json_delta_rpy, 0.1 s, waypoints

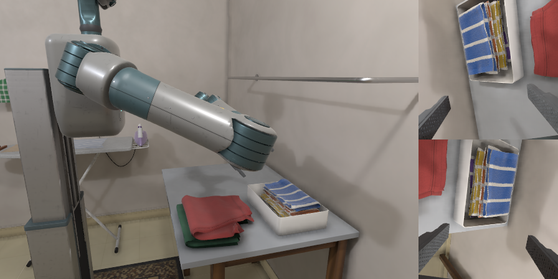R 593 -110 1090, 64 0 -77, 77 0 64, 128. L 592 93 1089, 64 1 -77, -77 -1 -64, 128. Base. Camera 219 -937 1392, 22 94 -24, 97 -23 0

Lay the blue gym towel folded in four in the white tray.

{"done": true}
